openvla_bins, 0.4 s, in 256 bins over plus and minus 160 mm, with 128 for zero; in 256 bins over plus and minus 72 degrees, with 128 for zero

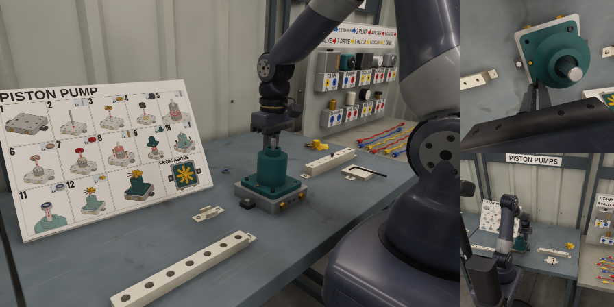R 104 7 767, -1 94 34, -73 23 -65, 8. Base. Camera 352, 1 -94 -34

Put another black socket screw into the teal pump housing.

127 130 128 128 128 128 0 128 128 128
